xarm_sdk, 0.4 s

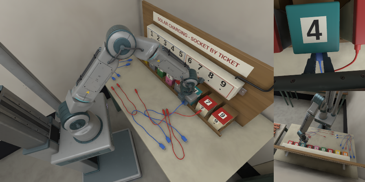R 622 7 53, 8 3 -100, 30 -95 0, 16. Base. Camera 314 -368 784, 7 60 -80, 96 -25 -10
arm.set_servo_cartesian([621.8, 6.7, 53.0, 180.0, -4.9, 17.5])
arm.set_gripper_position(122)
base.move(0.0, 0.0, 0.0)

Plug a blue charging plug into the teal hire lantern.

arm.set_servo_cartesian([631.9, 10.9, 53.0, 179.9, -4.9, 17.5])
arm.set_gripper_position(0)
base.move(-0.1, 0.0, 0.0)
